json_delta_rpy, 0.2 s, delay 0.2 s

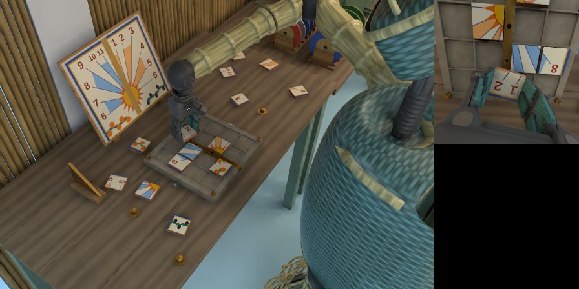R 664 51 72, 0 1 -100, 4 100 1, 56. Base. Camera -109 682 1095, 47 -48 -74, -71 -71 0

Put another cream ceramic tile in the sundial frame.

{"arm": {"position": {"x": 3.5, "y": -7.2, "z": -10.3}, "rotation": {"roll": -0.3, "pitch": -0.1, "yaw": 2.4}, "grip": 0.47}}
